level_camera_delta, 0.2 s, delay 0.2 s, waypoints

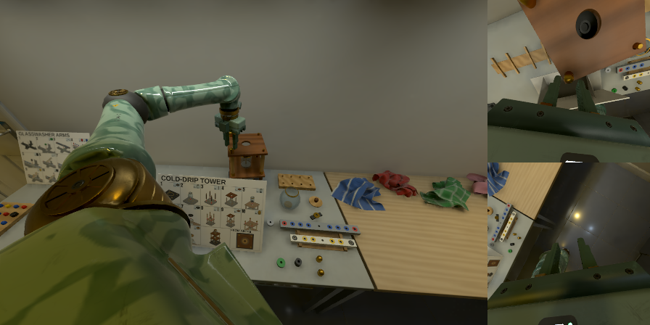R 485 203 -202, 30 92 24, 62 0 -78, 34. L -52 372 554, -1 100 0, 83 0 -55, 30. Base. Head 51 40. Camera 705, 0 65 76, 100 0 0

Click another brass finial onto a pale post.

R500500501500500500500 L500508500500501500500 B500500500
